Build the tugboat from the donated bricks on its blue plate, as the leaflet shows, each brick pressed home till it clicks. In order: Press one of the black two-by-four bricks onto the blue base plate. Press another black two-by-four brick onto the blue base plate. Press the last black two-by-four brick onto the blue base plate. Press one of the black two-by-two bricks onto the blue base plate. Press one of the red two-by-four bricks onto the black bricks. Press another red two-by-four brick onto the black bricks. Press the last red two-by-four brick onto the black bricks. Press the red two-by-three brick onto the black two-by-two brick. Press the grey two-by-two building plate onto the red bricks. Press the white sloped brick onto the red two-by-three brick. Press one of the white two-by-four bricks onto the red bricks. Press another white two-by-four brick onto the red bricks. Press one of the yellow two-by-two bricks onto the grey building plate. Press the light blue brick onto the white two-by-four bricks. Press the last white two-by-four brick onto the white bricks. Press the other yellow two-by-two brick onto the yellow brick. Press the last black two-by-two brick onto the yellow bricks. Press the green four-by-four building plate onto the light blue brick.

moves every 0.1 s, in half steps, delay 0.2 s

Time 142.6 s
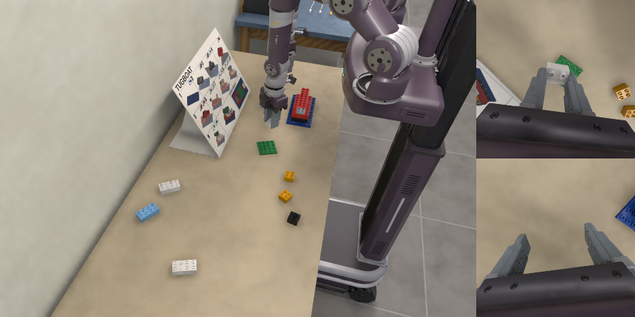C545 R553721616500600500545500411085e566597603 L536717518500600500556500417030e541590510

L556494597500468500500
L558496596499468502500
L560496595500468500500
L561498593503468499500
L561500593503468499500
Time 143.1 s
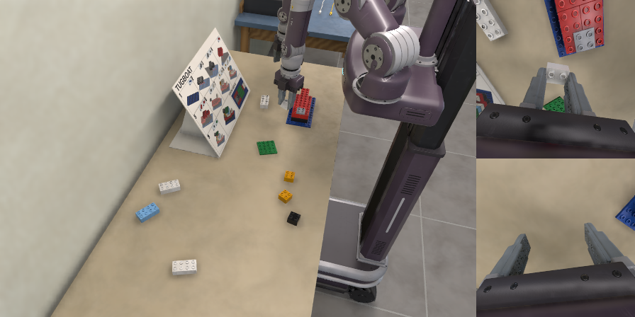C545 R553721616500600500545500411085e566597603 L551716544499600499578500438030e558591528

L561500593500468500500
L560502590500468500500
L556504585503470499500
L548508573503474499500
L537512556503480499500
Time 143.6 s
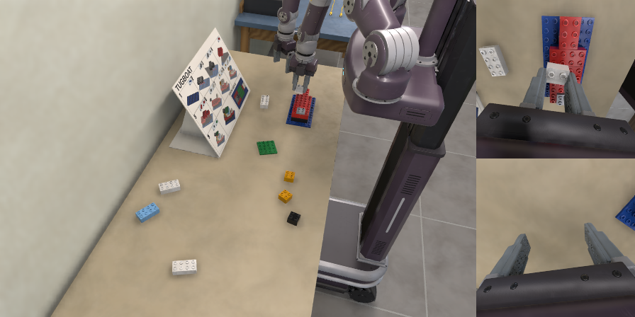C545 R553721616500600500545500411085e566597603 L567716569499600499593500464030e574596538

L524514535503488499500
L514512519503494499500
hold
L503502499
hold
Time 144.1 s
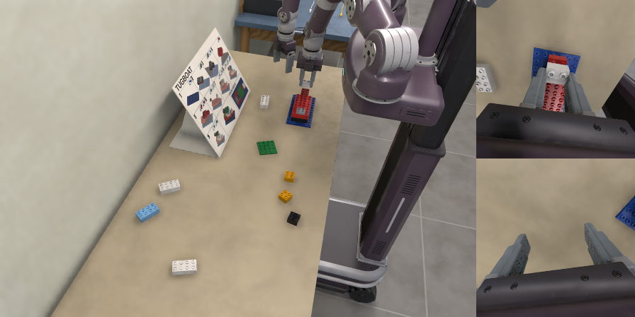C545 R553721616500600500545500411085e566597603 L574720580500600500597500476030e581605541

hold
hold
L501504498
L499510497
L501514496
L502512497
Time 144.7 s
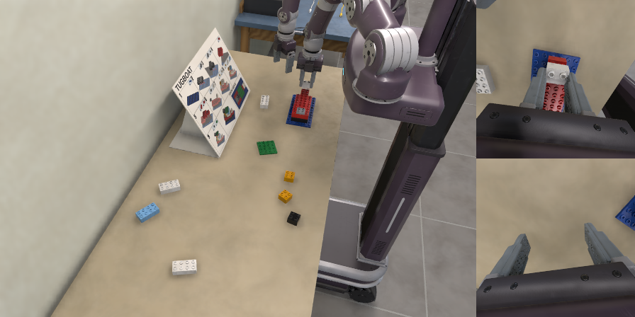C545 R553721616500600500545500411085e566597603 L574721580500600500597500476030e581606542

L501510498
L501506498
L501502498
L501502498500502500500
hold
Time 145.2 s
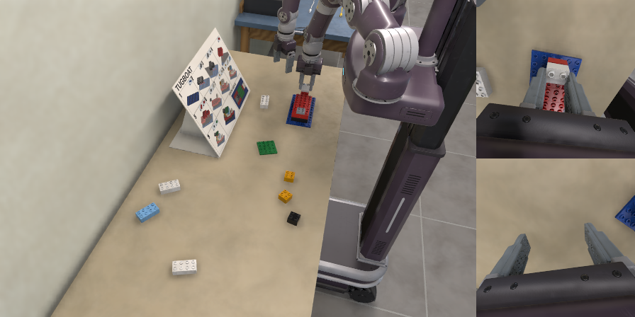C545 R553721616500600500545500411085e566597603 L574724580500600500597500476030e581608542

hold
L501506498
L501508498
L501510498
L501514498
hold
